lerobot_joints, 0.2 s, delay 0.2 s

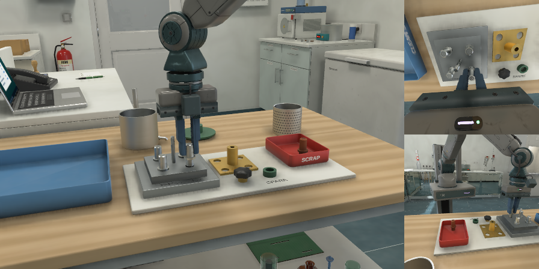R joints -3 47 21 84 -18 53 45, 626 163 81, -1 0 -100, -27 -96 0, 15. Torso joints 553. Base. Camera 24 495 333, 81 -49 -31, -53 -85 -3
{"j1.pos": -2.7, "j2.pos": 46.7, "j3.pos": 20.8, "j4.pos": 84.0, "j5.pos": -18.4, "j6.pos": 53.1, "j7.pos": 44.6, "grip.pos": 13, "t1.pos": 552.8, "forward.pos": 0.0, "left.pos": 0.0, "turn_left.pos": 0.0}

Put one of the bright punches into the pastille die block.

{"j1.pos": -2.9, "j2.pos": 47.5, "j3.pos": 20.4, "j4.pos": 84.2, "j5.pos": -18.7, "j6.pos": 52.1, "j7.pos": 44.7, "grip.pos": 0, "t1.pos": 552.8, "forward.pos": 0.1, "left.pos": 0.0, "turn_left.pos": 0.0}
